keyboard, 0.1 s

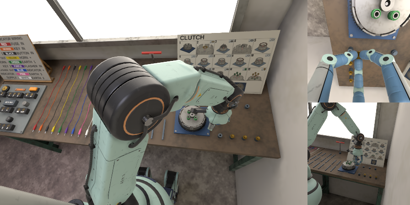R 138 707 264, 1 100 0, 58 -1 81, 6, tips 0 -11 146, 10 5 145, -10 5 145. Base. Camera 810, -16 87 47, 98 18 0

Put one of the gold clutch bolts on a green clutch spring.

> a15 r5 w16 e1 x6
